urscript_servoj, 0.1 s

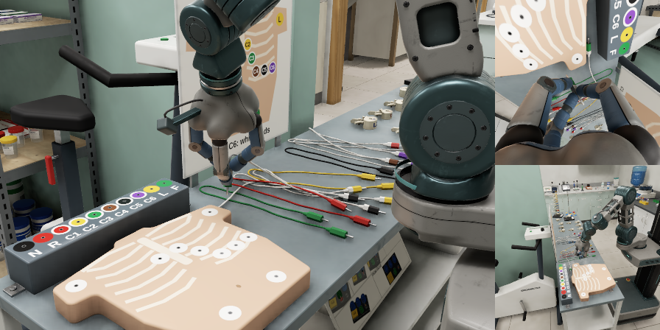R joints -22 1 8 126 29 38 61, 560 54 131, 21 -33 -92, 47 -79 39, 125, tips 0 -25 162, 10 0 154, 0 119 142, -10 0 154. Torso joints 549. Base. Camera 35 651 459, 58 -72 -39, -78 -63 0
servoj([-0.3916, 0.0155, 0.1362, 2.1908, 0.5053, 0.6620, 1.0574])
rq_move(56)
set_thumb([0.000, -0.025, 0.162])
set_index([0.010, 0.000, 0.154])
set_middle([0.000, 0.119, 0.142])
set_ring([-0.010, 0.000, 0.154])
set_torso([0.549])
set_base([0.000, 0.000, 0.0000])

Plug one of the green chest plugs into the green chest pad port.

servoj([-0.4732, -0.0558, 0.0518, 2.3271, 0.5733, 0.5365, 0.9816])
rq_move(58)
set_thumb([0.000, -0.024, 0.161])
set_index([0.000, 0.000, 0.148])
set_ring([0.000, 0.000, 0.148])
set_base([0.000, 0.000, -0.0002])
